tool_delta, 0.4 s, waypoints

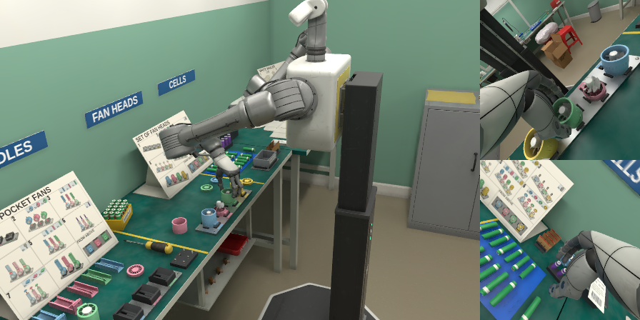R -40 695 2080, -1 100 0, -99 -1 13, 56, tips 13 15 134, 25 87 136, 7 87 136, -11 43 71. L -77 798 1520, 0 100 -1, -76 0 65, 59, tips 12 -13 134, 26 -88 135, 6 -88 135, -11 -44 71. Base. Camera 863, -1 40 92, 100 4 0

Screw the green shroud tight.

R500500500501499499501t500500500i500500500m500499500r500500499 L500500501501499395501t500501500i500499500m500500500r500500500 B500499500
